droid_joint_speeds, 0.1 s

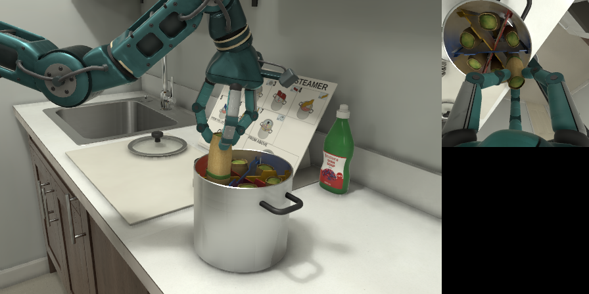R joints 97 64 66 21 -106 147, 32 -565 232, -10 14 -98, -58 80 17, 26, tips 0 -18 150, 19 11 151, -20 12 151. Torso joints 738. Camera -593 -561 449, 94 0 -35, 1 -100 2

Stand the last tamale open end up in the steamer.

[0.03, -0.37, 0.13, 0.03, 0.28, -0.11, 0.93, 0.000, 0.000, 0.000, 0.000, 0.000, 0.000, -0.010, 0.005, 0.000, 0.001]
